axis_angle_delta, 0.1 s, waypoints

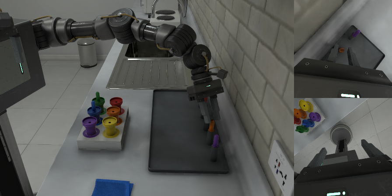R 296 -113 342, 0 0 -100, 0 -100 0, 110. L 809 200 112, 40 -34 -85, -64 -77 0, 30. Base. Camera 909 -556 606, -35 80 -49, 92 40 -2

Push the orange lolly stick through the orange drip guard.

right position: 0.1 0.0 0.0
left position: 0.0 0.0 -2.2; rotation: -0.72 0.60 0.35 0.4
base: 0.0 0.0 0.0
